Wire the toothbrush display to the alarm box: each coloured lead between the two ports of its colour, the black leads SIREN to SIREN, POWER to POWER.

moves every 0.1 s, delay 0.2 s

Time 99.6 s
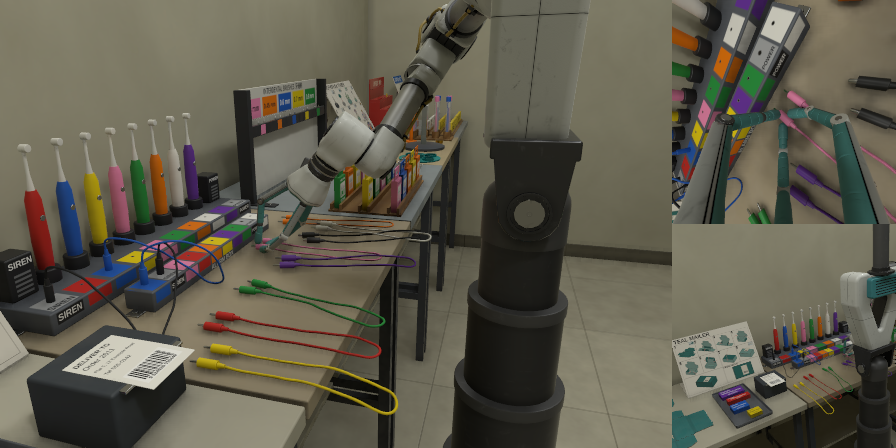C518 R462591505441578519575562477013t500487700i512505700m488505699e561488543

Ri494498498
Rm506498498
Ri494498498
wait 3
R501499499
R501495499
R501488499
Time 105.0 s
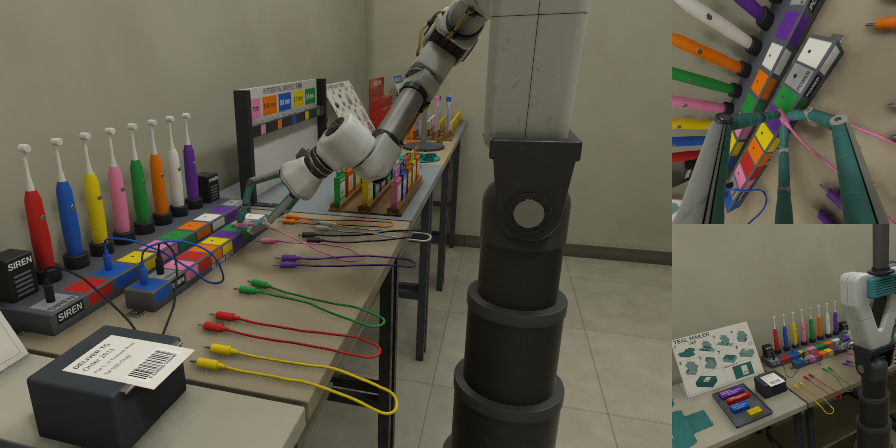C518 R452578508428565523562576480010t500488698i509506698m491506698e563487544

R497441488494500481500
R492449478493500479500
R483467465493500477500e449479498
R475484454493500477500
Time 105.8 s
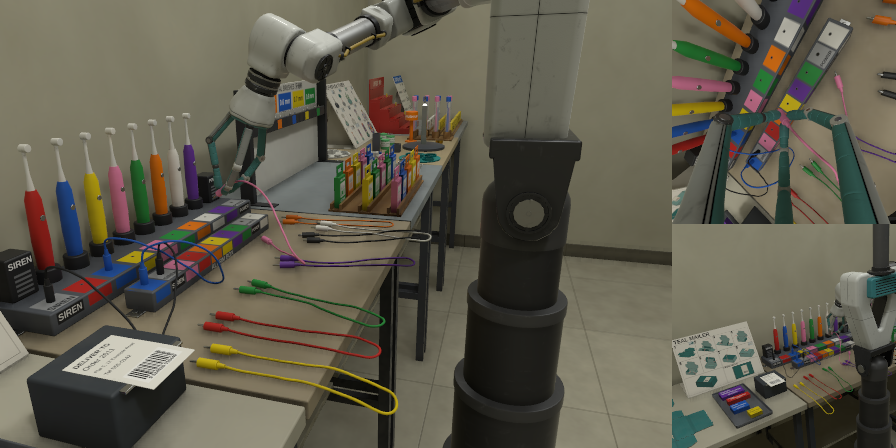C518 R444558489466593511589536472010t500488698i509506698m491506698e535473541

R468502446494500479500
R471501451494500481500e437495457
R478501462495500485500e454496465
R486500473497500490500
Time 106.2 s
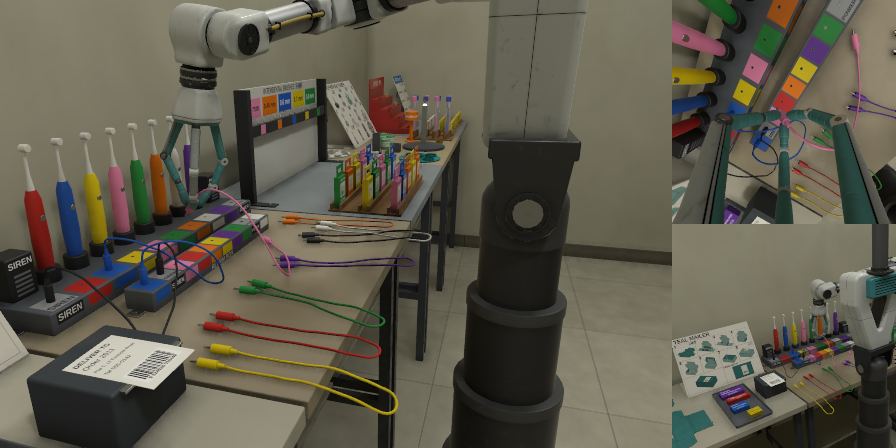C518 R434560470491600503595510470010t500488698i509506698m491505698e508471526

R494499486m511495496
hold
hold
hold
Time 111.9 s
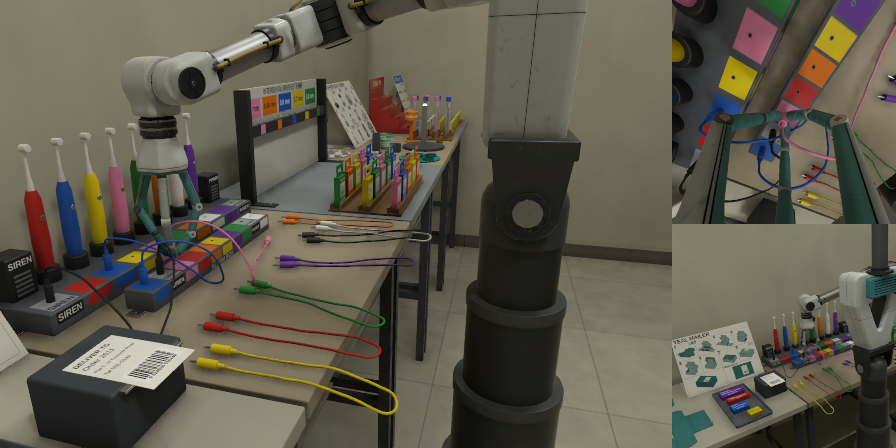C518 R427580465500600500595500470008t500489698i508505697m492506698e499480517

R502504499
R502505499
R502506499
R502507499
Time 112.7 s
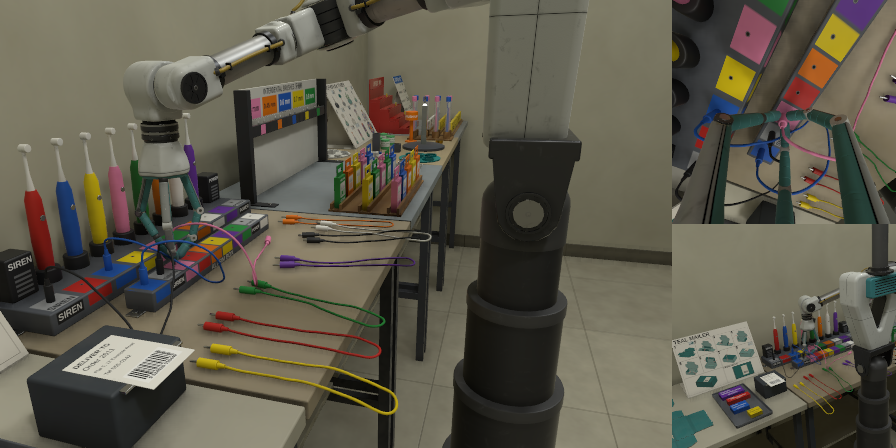C518 R428581465499600499595501470008t500489698i508505697m492506698e499481517

R502499499t500503500i496498499m503497499
R501499499t500497501i503502501m496501501
Rt500495501i506503502m494502502
Ri506503502m494502502
R500497499
R500490499i501501500
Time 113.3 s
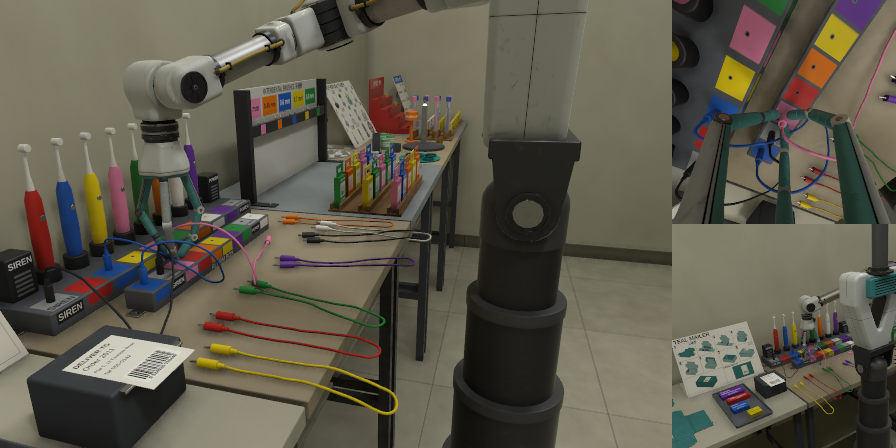C518 R428581465500600499595500470017t500484699i513507699m488507699e499481516

R500483499
R501481499
R501484499
R501490499
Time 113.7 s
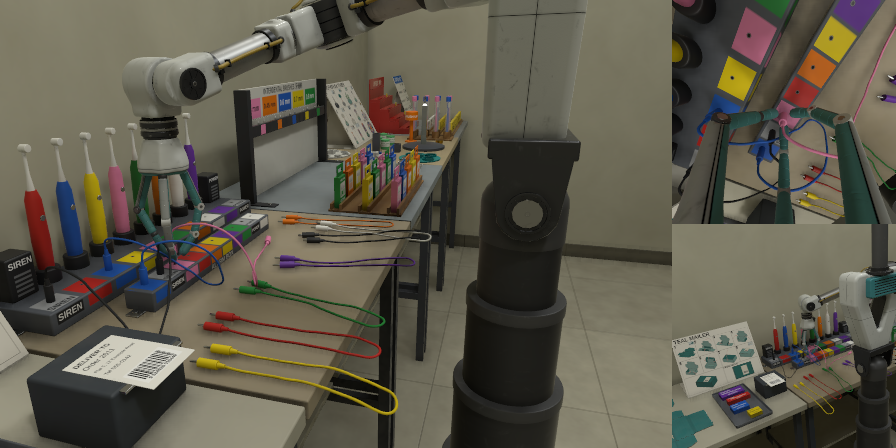C518 R427578465500600500595500470021t500483699i515509699m485508700e499479517

hold
R501497499
Rt500502500i498499500m503498499
Rt500504500i496498500m505497499
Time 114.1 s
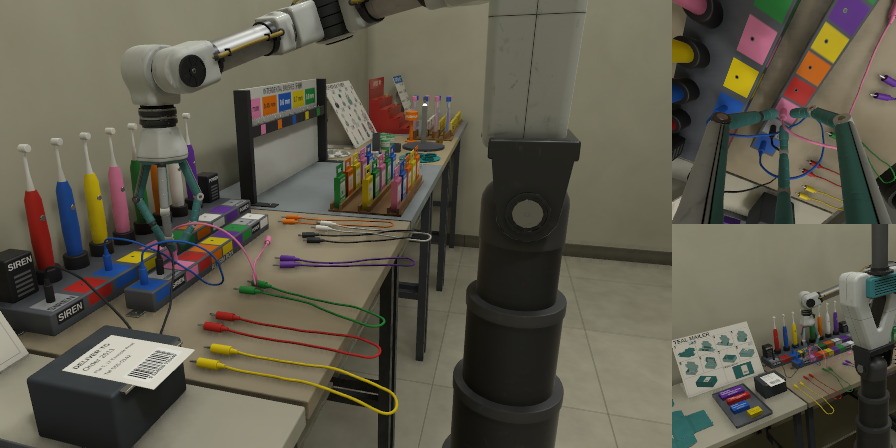C518 R428575465500600499595500470021t500483699i515509699m485508700e500478518

Rt500504500i496498500m505497500
Rt500504500i496497500m504498500
Rt500504500i496497500m504498500
Rt500504500i496497500m504498500
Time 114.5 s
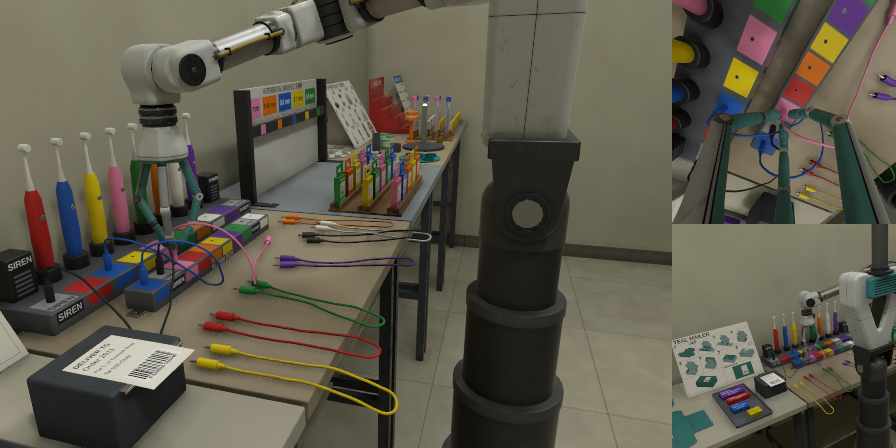C518 R428575465500600500595500470010t500488699i510506699m491505699e500478518

Rt500501500i496498500m504498500
Rt500499500i496498500m499500500
Rt500501500i499500500m501499499
Rt500506498i495498498m507496497
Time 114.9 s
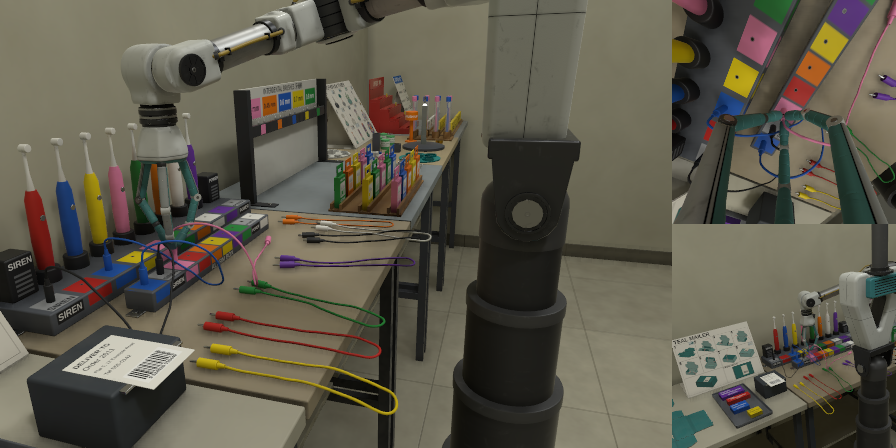C518 R428575465500600500595500470005t500490700i506503700m493505700e500478518

Rt500509497i491495495m512493495
Ri490494495
Ri491495496
hold
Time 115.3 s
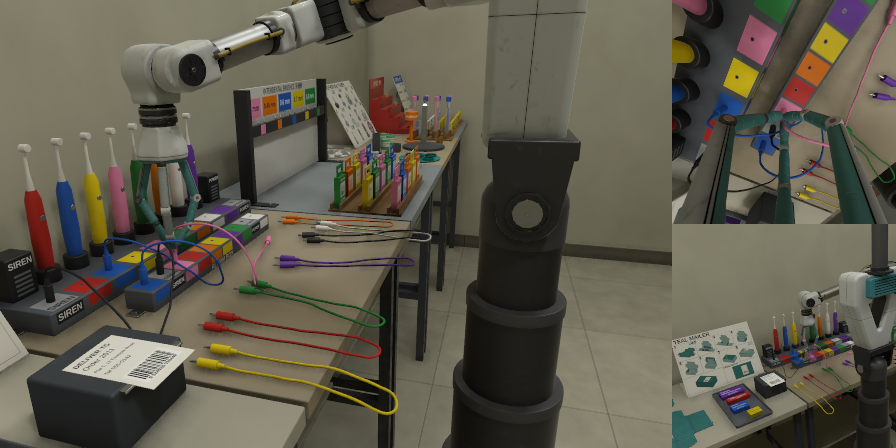C518 R428575465500600500595500470002t500491699i505503699m494504699e500478518

R500500499
R500502499
R501506499e499501499
R502510498
R502514499t500509497i490494496m512492495
R503516499t500510496i488493495m514491494
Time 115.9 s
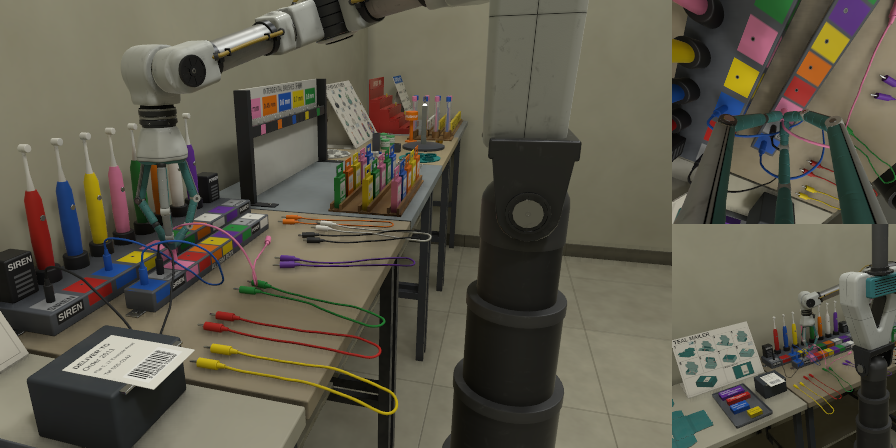C518 R427575465499600499595501470002t500491699i505503698m494504699e499478517

R503517499t500511496
R503518499
R503519500
hold
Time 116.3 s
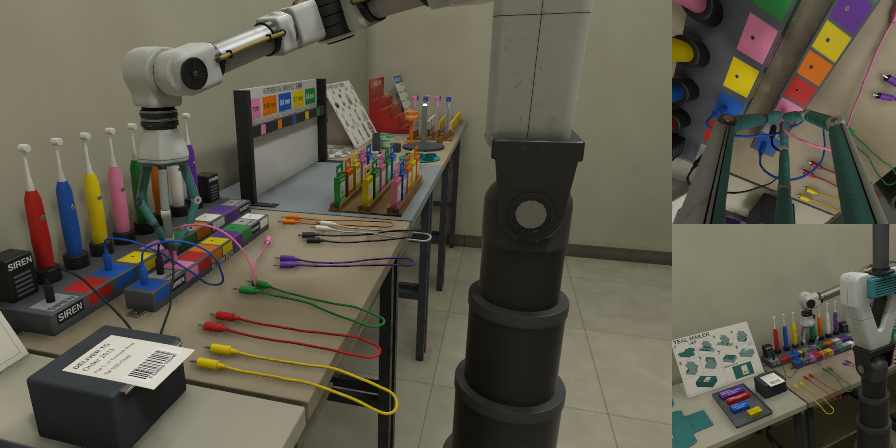C518 R427576464498600500595501470002t500491699i505503697m494504698e499479517

R503518500
R503514500
R502511500
R502509500
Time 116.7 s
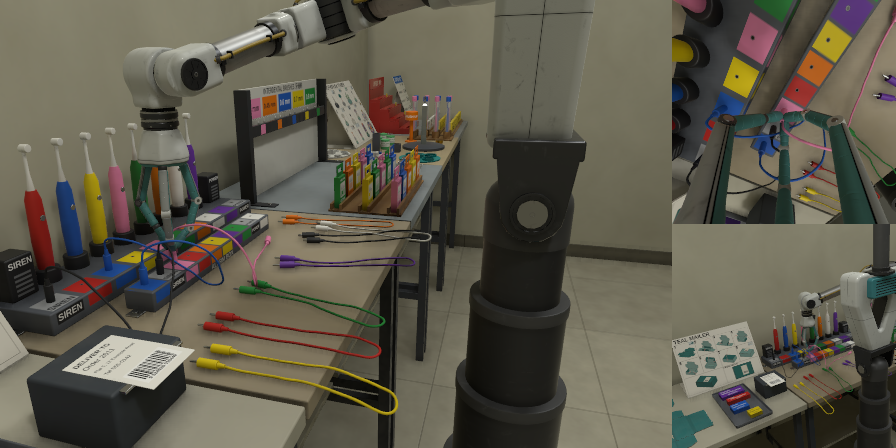C518 R427576465498600499595501470002t500492698i505503697m494505698e499479517

R502508499
R502508499
hold
hold
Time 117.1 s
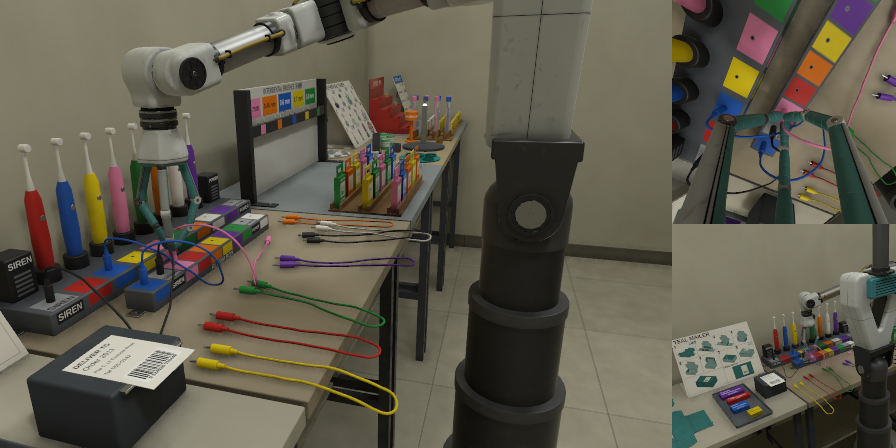C518 R427576465499600499595501470002t500492698i505503697m494505698e499479517

R503504501
R504501502
hold
R504503501
R504509500
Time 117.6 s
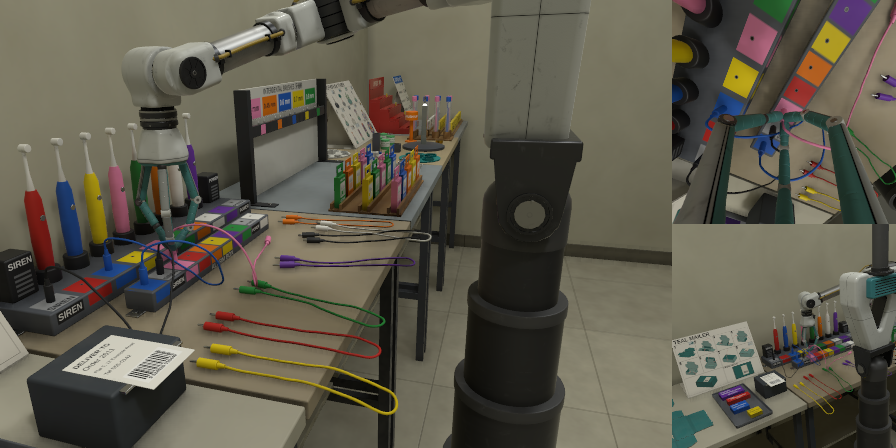C518 R428576465499600499596500470002t500492698i504503698m493505699e500478518

R504515499
R504518499
R504520500
R503517499
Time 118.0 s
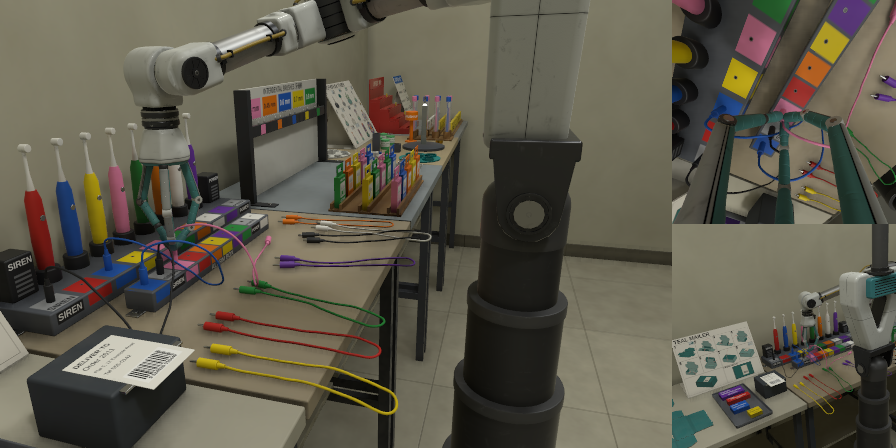C518 R428576465499600499596501470002t500492698i504503698m493505699e500479518

R503518499
hold
hold
R503512500
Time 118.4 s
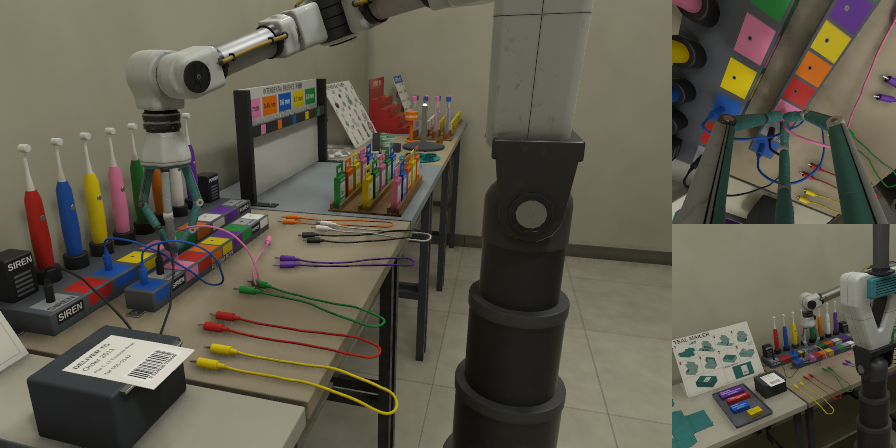C518 R428577465498600499595501470002t500492698i504503697m494505698e500480518

R503507500
R502505500
R502504499
R503504499
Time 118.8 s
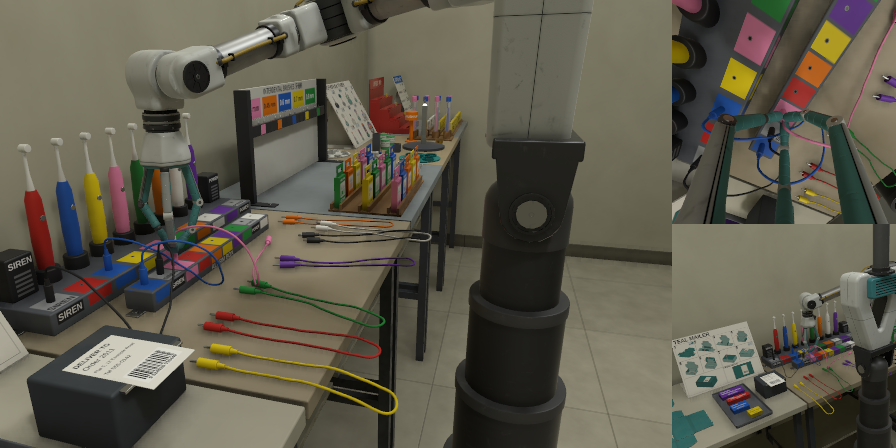C518 R428577465499600499596501470002t500492698i504503697m493505698e500479518

hold
hold
R502502499t500510497
R502500499t500506498i494496497m509494496
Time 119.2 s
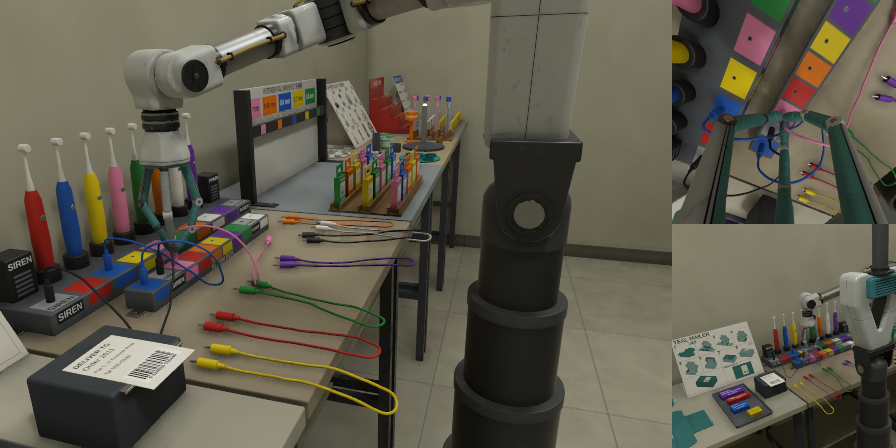C518 R428577465499600499596501470002t500492698i504503698m493505699e500479518

R502499499t500498500i503502500m499500499
Rt500492501i510506502m493503501
Rt500492501i511506502m491504501
Rt500494501i507504501
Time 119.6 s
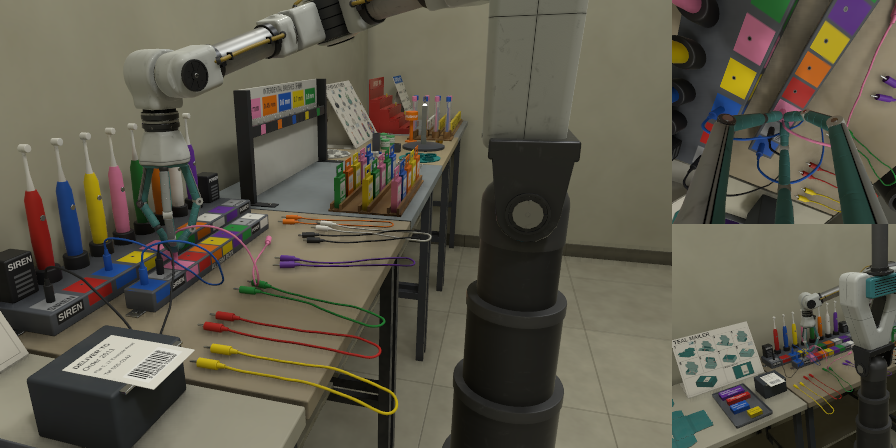C518 R428577465500600499595500470009t500488699i508505698m491506699e500479518

Rt500498500
R501497499m499500500
R501492499501501500500m501500500
R501484499501502500500m501500500e499489501
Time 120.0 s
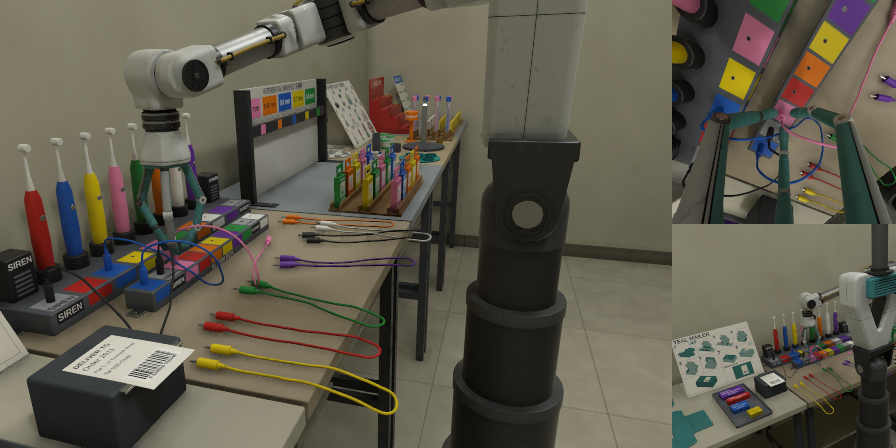C518 R428577465500600500595500470023t500482699i515509699m484509700e500479518

R501469498502503500500
R501455498503505500500
R503444500504508500500
R506441503505511501500
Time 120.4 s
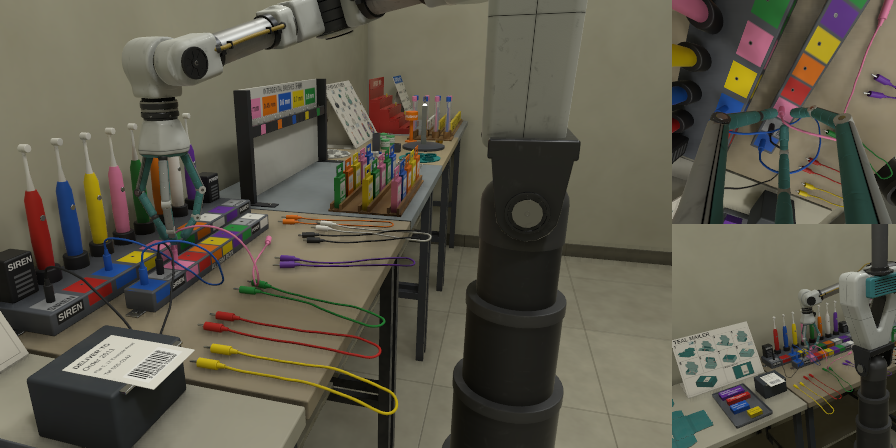C518 R428568465499600502594501467022t500482699i515509699m485509699e500474519

R512452509507514503500
R518469514509517504500
R523486519510519504500e512488511
R524496521510520505500
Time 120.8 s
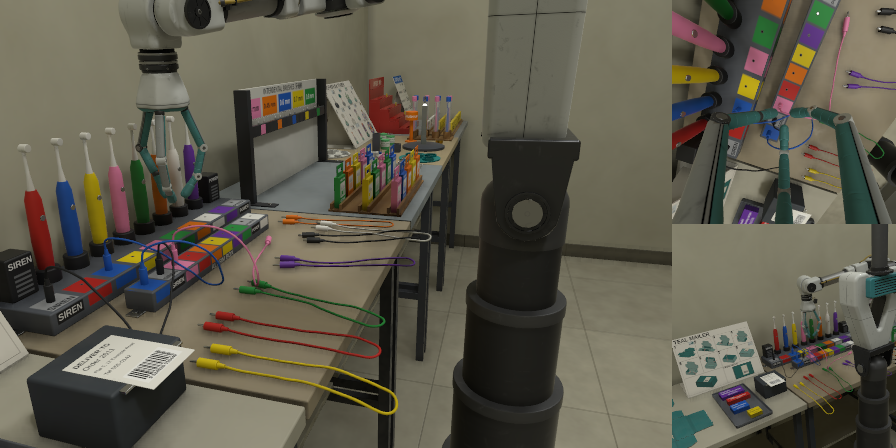C518 R432551469497600509588507453022t500482699i515509699m485509699e502466522

R524500522511520505500
R525503521511520505500
R525503521511520505500
R524503520510520506500
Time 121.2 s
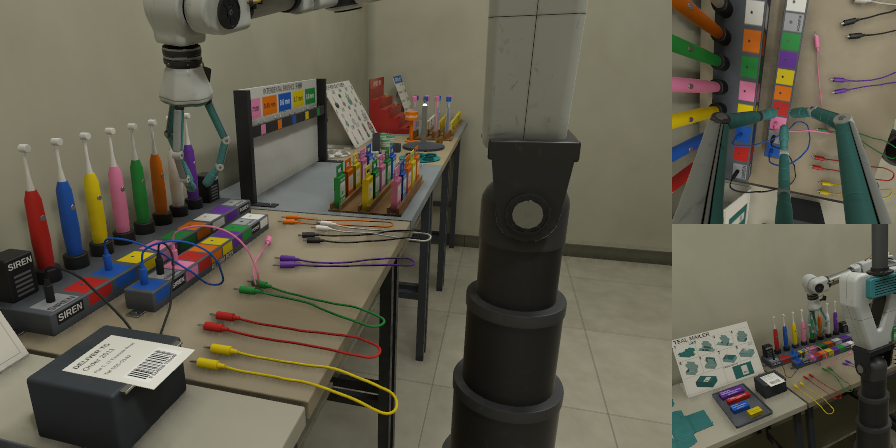C518 R440551478495597522574519435022t500482699i515509699m485509699e507464525

R524503521510520506500
R524504521510520505500
R524505521511520505500
R523507520511520506500
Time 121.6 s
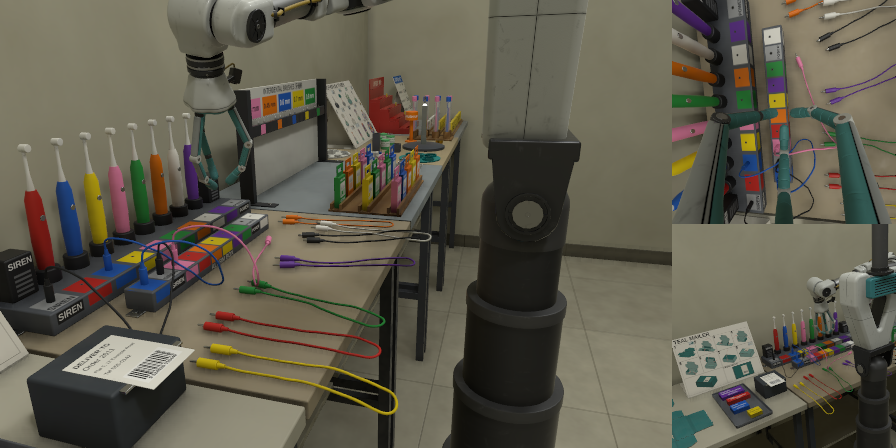C518 R448552486495594535554532422022t500482699i515509699m485509699e510465528

R522513519511520507500
R520520517510519508500
R518530515510519509500e501520499
R515537512511518510500e497523496
